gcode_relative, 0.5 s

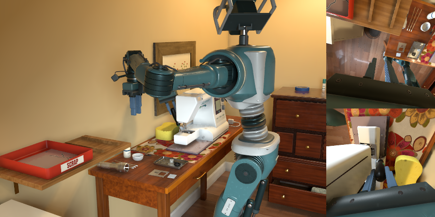R 517 -300 950, -29 -15 -94, 91 27 -32, 25. L 359 328 1095, 1 0 -100, 1 -100 0, 24. Base. Camera -365 1397 1382, 48 -85 -21, -87 -49 -2

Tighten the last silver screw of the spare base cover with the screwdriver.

T1 G91 G1 X-0.6 Y-1.5 Z0.4 A18.7 B-0.3 C56.5 S0.3
T2 G91 G1 X0.0 Y0.0 Z0.0 A0.0 B0.0 C0.0 S24.8
